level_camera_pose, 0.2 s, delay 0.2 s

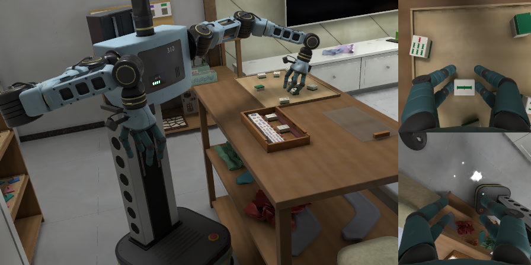R -191 459 891, 0 100 0, -75 0 66, 56, tips 19 -36 131, 19 36 131, -19 36 131, -19 -36 131. L 346 612 1683, -42 91 -6, -15 0 99, 31, tips 18 24 130, 19 -23 130, -19 -27 131, -19 26 131. Base. Camera 648, -5 42 91, 99 11 0
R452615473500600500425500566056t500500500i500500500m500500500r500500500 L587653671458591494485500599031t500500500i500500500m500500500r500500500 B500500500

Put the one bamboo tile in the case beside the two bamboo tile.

R452615473501600500425500566056i500499500 L582639664458591504506498600033t500501500i500498500m500503500r500499500
